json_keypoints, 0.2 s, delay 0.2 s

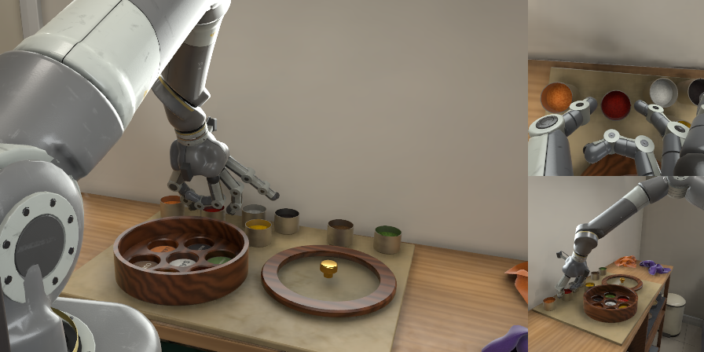R 816 10 60, 39 -11 -91, -18 -98 4, 61, tips 0 -43 176, 30 126 155, 0 41 178, -30 -25 119. Base. Camera -248 -234 498, 94 12 -33, 14 -99 3
{"arm": {"points": [769.0, 22.3, 170.0, 823.4, 49.4, 58.8, 808.8, -30.2, 61.8], "thumb": [0.0, -43.4, 176.2], "index": [30.3, 126.3, 155.3], "middle": [0.0, 41.0, 178.4], "ring": [-30.3, -25.3, 119.2]}, "base": [0.0, 0.0, 0.000]}

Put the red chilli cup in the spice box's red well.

{"arm": {"points": [768.9, 22.4, 163.7, 823.5, 49.2, 52.7, 809.0, -30.0, 55.6], "thumb": [0.0, -43.1, 176.2], "index": [30.3, 126.0, 155.7], "middle": [0.0, 40.7, 178.3]}, "base": [-0.2, 0.0, 0.000]}
